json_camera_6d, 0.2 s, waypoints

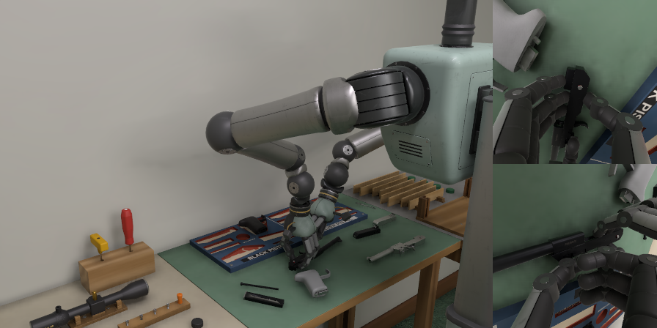R 196 248 1501, -36 92 -15, -53 -34 -77, 0, tips 0 8 141, 23 11 108, 0 11 108, -23 11 108. L 152 277 1436, 1 95 32, -83 -17 53, 14, tips 0 19 145, 23 -20 147, 0 -13 146, -23 -16 146. Base. Camera 739, 0 -95 -32
{"right": {"position": [0.196, 0.248, 1.501], "rotation": [0.763, 0.201, -0.615, -0.534, -0.340, -0.774], "gripper": 0.000, "thumb": [0.000, 0.008, 0.141], "index": [0.023, 0.011, 0.108], "middle": [0.000, 0.011, 0.108], "ring": [-0.023, 0.011, 0.108]}, "left": {"position": [0.152, 0.277, 1.436], "rotation": [-0.552, 0.268, -0.790, -0.834, -0.170, 0.525], "gripper": 0.014, "thumb": [0.000, 0.019, 0.145], "index": [0.023, -0.020, 0.147], "middle": [0.000, -0.013, 0.146], "ring": [-0.023, -0.016, 0.146]}, "base": [0.000, 0.000, 0.000]}

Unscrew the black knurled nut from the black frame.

{"right": {"position": [0.202, 0.251, 1.508], "rotation": [0.763, 0.198, -0.616, -0.535, -0.342, -0.773], "gripper": 0.000, "thumb": [0.000, -0.002, 0.146], "index": [0.023, 0.012, 0.109], "middle": [0.000, 0.012, 0.108], "ring": [-0.023, 0.011, 0.108]}, "left": {"position": [0.156, 0.276, 1.440], "rotation": [-0.553, 0.270, -0.788, -0.833, -0.171, 0.526], "gripper": 0.000, "thumb": [0.000, -0.008, 0.131], "index": [0.023, -0.004, 0.141], "middle": [0.000, 0.001, 0.140], "ring": [-0.023, -0.001, 0.140]}, "base": [0.000, 0.000, 0.000]}
